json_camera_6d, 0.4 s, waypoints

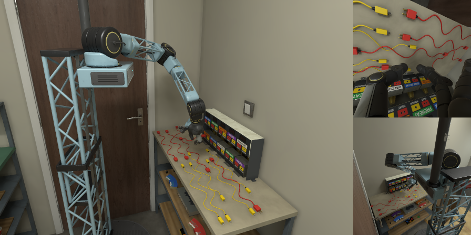R 111 141 1378, 2 70 71, -48 -62 62, 21, tips 0 -23 176, 30 125 157, 0 21 178, -30 125 156. Base. Camera 737, 2 -94 -34
{"arm": {"position": [0.111, 0.141, 1.378], "rotation": [-0.875, 0.354, -0.329, -0.483, -0.616, 0.622], "gripper": 0.021, "thumb": [0.000, -0.023, 0.176], "index": [0.030, 0.125, 0.157], "middle": [0.000, 0.021, 0.178], "ring": [-0.030, 0.125, 0.156]}, "base": [0.000, 0.000, 0.000]}

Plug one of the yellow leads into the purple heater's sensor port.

{"arm": {"position": [0.137, 0.154, 1.361], "rotation": [-0.591, 0.539, -0.600, -0.805, -0.443, 0.395], "gripper": 0.021, "thumb": [0.000, -0.024, 0.176], "index": [0.030, 0.124, 0.156], "middle": [0.000, 0.021, 0.178], "ring": [-0.030, 0.125, 0.157]}, "base": [0.000, 0.000, 0.000]}
